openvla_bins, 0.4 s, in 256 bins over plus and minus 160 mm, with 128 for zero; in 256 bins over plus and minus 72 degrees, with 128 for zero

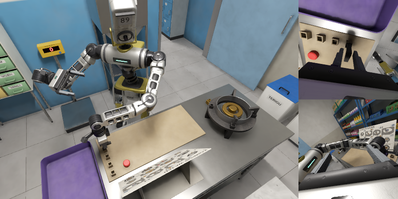R -363 -77 843, 98 21 -8, -22 86 -46, 110. L -260 256 960, 0 70 71, -46 -63 63, 30. Base. Camera 946, -1 -70 -71

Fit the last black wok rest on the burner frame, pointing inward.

128 128 128 128 128 128 255 128 131 131 128 128 128 69 128 128 128
